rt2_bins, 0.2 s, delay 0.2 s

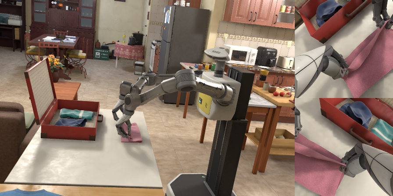R 681 -29 40, -43 14 -89, 90 2 -43, 0, tips 18 46 133, 25 61 135, 7 61 135, -11 57 131. L 675 189 40, -44 3 -90, -88 20 43, 1, tips 17 -43 134, 25 -59 135, 7 -61 136, -11 -54 131. Base. Camera 942 1751 762, -22 -93 -29, -97 19 11

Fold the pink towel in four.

0 128 128 127 128 128 128 255 128 128 128 128 128 128 128 128 128 128 128 128 128 128 128 128 128 128 255 128 128 128 128 128 128 128 128 128 128 128 128 128 128 128
